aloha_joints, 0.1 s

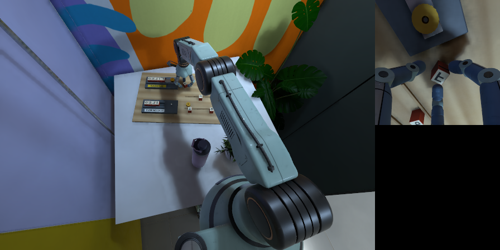R joints -6 78 35 -1 62 74, 682 75 787, -1 -1 -100, 39 -92 1, 39, tips 0 -28 147, 23 13 147, -24 14 147. Torso joints 313. Base. Head -12 63. Camera 31 197 1545, 44 -9 -89, -21 -98 0
[-0.111, 1.367, 0.614, -0.025, 1.084, 1.296, 0.27, 0.000, -0.028, 0.147, 0.023, 0.013, 0.147, -0.024, 0.014, 0.147, 0.313, 0.000, 0.000, 0.000, -0.211, 1.102]

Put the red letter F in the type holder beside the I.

[-0.111, 1.370, 0.610, -0.024, 1.083, 1.295, 0.27, 0.000, -0.028, 0.147, 0.023, 0.013, 0.147, -0.023, 0.014, 0.147, 0.313, 0.000, 0.000, 0.000, -0.211, 1.101]
